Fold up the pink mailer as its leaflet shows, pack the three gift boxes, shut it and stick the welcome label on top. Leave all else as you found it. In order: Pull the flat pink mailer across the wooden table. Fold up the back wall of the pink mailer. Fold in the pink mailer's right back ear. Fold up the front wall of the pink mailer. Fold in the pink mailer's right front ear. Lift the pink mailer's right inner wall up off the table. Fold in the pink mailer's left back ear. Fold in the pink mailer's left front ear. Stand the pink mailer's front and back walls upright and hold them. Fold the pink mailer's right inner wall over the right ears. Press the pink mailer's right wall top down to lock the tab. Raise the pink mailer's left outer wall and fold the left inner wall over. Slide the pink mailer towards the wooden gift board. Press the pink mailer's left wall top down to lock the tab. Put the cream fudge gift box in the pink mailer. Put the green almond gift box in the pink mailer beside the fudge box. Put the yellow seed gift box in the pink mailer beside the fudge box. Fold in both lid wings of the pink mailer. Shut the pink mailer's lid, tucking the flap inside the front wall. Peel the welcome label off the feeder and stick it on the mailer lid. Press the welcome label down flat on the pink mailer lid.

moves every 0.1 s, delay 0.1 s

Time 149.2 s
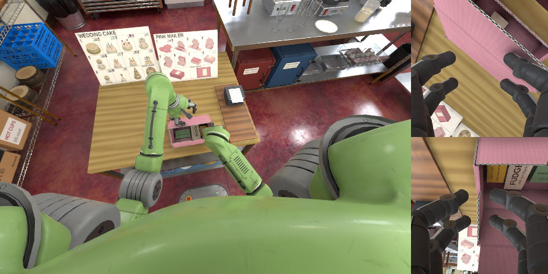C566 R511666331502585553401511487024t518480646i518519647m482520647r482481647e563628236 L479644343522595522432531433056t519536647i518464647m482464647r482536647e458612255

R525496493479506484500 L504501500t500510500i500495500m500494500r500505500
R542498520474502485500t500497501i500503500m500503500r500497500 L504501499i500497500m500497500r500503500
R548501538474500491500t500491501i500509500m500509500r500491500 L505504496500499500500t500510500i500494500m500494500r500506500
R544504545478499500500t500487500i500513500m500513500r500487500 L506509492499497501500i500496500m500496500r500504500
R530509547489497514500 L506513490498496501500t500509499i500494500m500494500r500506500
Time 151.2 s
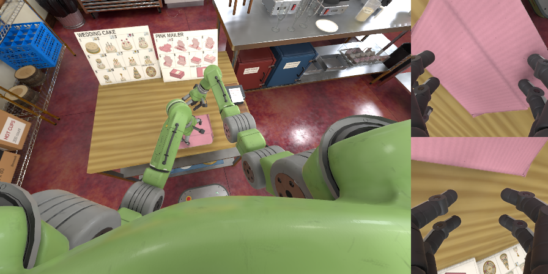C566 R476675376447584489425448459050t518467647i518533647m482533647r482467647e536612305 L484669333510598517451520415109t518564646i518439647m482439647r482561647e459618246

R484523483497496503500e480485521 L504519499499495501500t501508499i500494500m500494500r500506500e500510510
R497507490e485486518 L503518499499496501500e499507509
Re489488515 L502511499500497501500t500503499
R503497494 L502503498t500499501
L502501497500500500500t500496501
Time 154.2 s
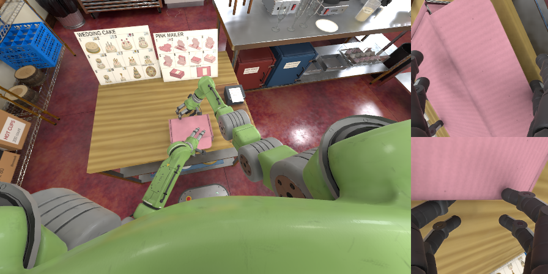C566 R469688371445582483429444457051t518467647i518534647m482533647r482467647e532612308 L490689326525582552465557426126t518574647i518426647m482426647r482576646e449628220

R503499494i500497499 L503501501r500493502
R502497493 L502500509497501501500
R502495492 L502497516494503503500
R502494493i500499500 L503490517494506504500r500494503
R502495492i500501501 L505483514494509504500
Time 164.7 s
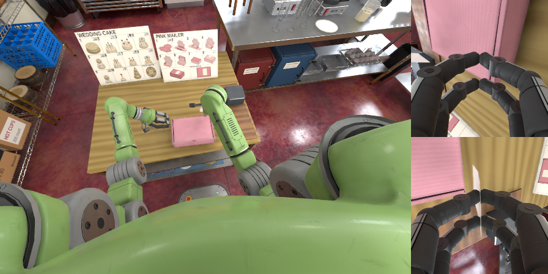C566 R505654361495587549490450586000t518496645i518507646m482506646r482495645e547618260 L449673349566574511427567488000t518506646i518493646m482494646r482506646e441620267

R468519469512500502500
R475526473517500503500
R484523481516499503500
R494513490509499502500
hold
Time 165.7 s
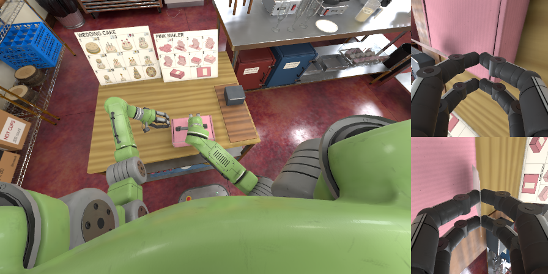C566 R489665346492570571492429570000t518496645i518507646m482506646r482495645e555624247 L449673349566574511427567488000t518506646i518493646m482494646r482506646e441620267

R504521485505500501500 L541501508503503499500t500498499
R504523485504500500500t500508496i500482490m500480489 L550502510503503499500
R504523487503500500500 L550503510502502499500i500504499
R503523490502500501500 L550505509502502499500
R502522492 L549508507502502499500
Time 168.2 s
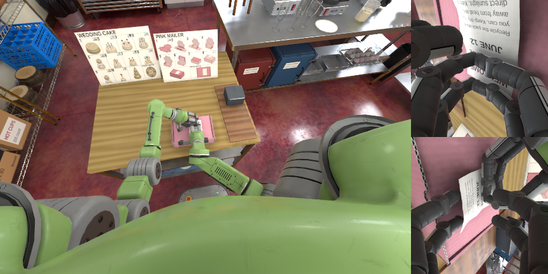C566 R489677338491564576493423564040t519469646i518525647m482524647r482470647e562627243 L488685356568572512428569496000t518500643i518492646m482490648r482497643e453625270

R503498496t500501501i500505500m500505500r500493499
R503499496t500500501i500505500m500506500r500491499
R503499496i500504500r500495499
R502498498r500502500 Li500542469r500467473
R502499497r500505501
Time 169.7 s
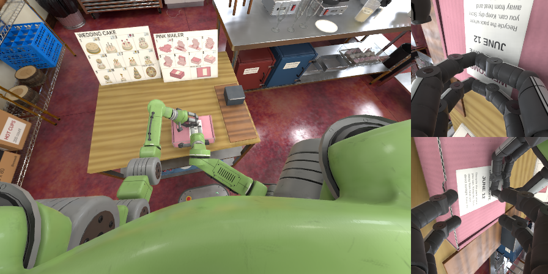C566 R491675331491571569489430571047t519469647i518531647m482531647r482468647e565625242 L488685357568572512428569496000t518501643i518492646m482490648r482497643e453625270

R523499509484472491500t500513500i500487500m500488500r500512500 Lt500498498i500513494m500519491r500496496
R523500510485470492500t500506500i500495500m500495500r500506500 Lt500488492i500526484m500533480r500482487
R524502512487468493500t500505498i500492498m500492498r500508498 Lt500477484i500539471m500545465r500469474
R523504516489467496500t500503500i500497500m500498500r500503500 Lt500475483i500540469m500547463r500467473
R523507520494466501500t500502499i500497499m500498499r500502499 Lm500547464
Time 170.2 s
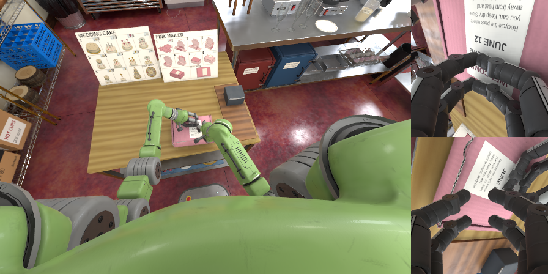C566 R502675336474589538443454568018t519483646i518517646m482517646r482483646e558622239 L488685357568572512428569497000t518502643i518493645m482490648r482497642e452625270

R522509523499467506500t500506498i500491497m500492497r500508497 Li500540470
R519513524504469512500t500499500i500500501m500500501r500500501
R514515524508474516500t500503500i500495499m500495499r500505499 L499505496
R509515516507485512500t500499502i500503502m500502502r500498502 L489503492t501475484i500541470m500548464r500467474
R504513505t500501500i500497499m500497499r500503499 L483501490
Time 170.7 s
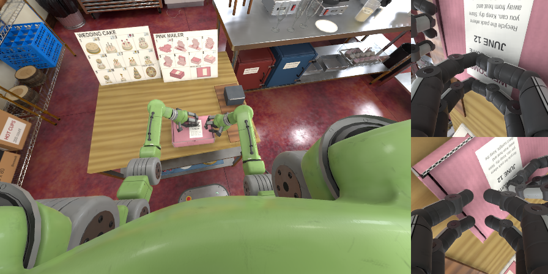C566 R509681348444580520425440528009t519487646i518512646m482513645r482487645e551625254 L487685356568572512428569497000t518502643i518493645m482490648r482497642e452625270

R501509498501500501500t500498501i500503501m500501501r500498501 L498500492i500541469
Rm500501501 L519501496r500467473
Rr500495502 L529502496i500542468
Rr500494502 L526502493
Rr500494503 L510502489
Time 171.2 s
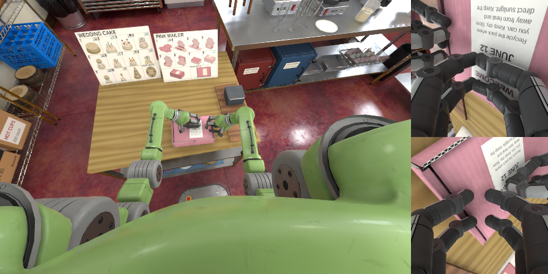C566 R510683348442579521426438526012t519486646i518514646m482514647r482489645e552627255 L492684354569572511428569496000t519501643i518492646m482490648r482498643e454626268

Rt500498501r500493503 L491502487
L476502488t500481488i500535476m500541471r500473480
Rr500491503 L472502491t500487492i500527484m500533480r500481487
Rt500497501r500491503 L483501487t500494496i500518491m500523487r500490493
Rr500490503 L499502483t500501500i500507497m500513494r500500499
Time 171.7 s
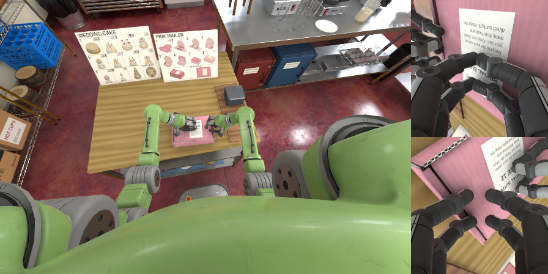C566 R510683348442578521426438526013t519486647i518515646m482515647r482489646e551627256 L484685349569572512428569496000t519502644i518492646m482490648r482498643e452627263

L517502488t500503501i500502499m500508496r500504501
Rr500489503 L529502495t500502500
L530503495t500490495i500518490m500523487r500487493
Rr500489503 L523504491t500479487i500533477m500538473r500472480
Rr500488503 L504503488t500473482i500539469m500545464r500465472
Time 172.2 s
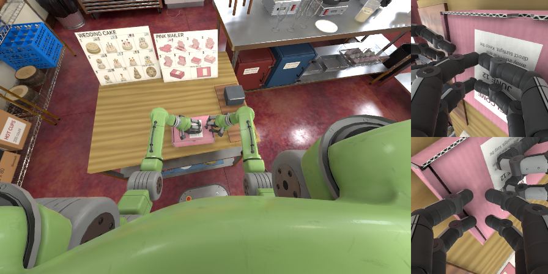C566 R510683349442578521426438526013t519486647i518515646m482515647r482488646e551627256 L493684345568572512428569496000t518504644i518494645m482491647r482500642e454628259

L485503488t500474483i500539470m500545465r500466474
Rt499497500r500487503 L473502490
R503501499t499495500i500502500m500502500r500484503 L469499493i500539471m500544466r500467475
R508484503t499488500i500508500m500508500r500477502 L472486495t500485491i500528482m500533478r500479486
R514466507t500485500i500513500m500513500r500471501 L476471496t500506500i500503496m500507494r500504499
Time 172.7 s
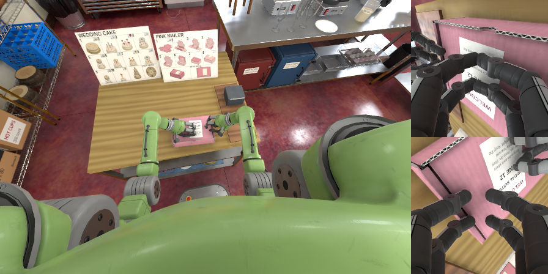C566 R510683349442578521426438526016t518483646i518515647m482515647r482486646e551627256 L485684341569572511428569496000t518502643i518493645m482491647r482499642e452629254

R520457514t501492500r500485499 L474466495t500521503i500483501m500486499r500524504
R523462517t501498500r500502499 L468470493t500522503i500480502m500483500r500526504
R516477512r500509499 L463475493500500500500t500515502i500483503
L464480494r500509501
Rr500504500 L477488496
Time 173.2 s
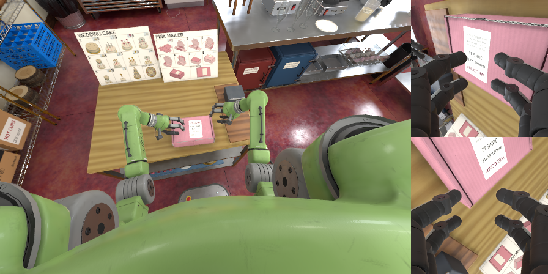C566 R518665355442579521426438527040t519472647i518528647m482528647r482469647e552622262 L466668338569572512428570496033t518525646i518476647m482476647r482524646e449624253

R502501499r500502500 Lm500499500
hold
Lt500499501i500501500m500501500r500499501
hold
Lt500499500r500499500
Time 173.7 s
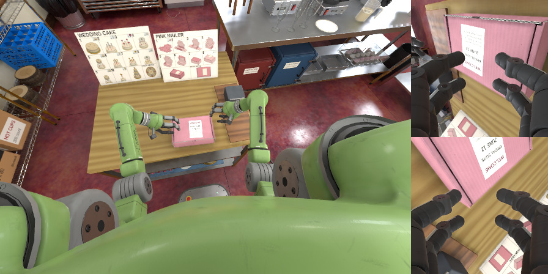C566 R518665355442579521426438527040t519472647i518528647m482528647r482472647e553621262 L462666338569572512428570496034t518525646i518475647m482475647r482525646e447622254

hold
hold
hold
L502501498
hold
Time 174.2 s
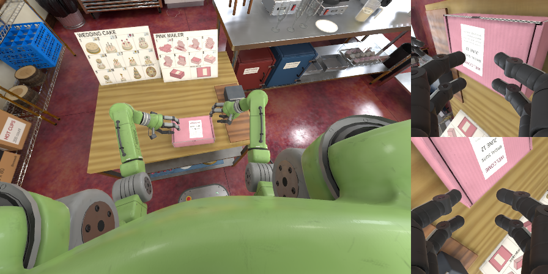C566 R518665355442579521426438527040t519472647i518528647m482528647r482472647e553621262 L462666338569572511428570496033t518524646i518476647m482475647r482524646e447622254

hold
hold
hold
hold
hold
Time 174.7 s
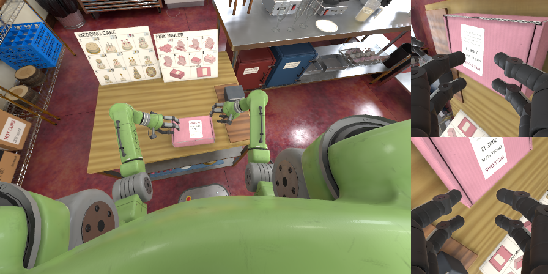C566 R518665355442579521426438527040t519472647i518528647m482528647r482472647e552621262 L462666338569572512428570496033t518524646i518476647m482475647r482524646e447622254

done
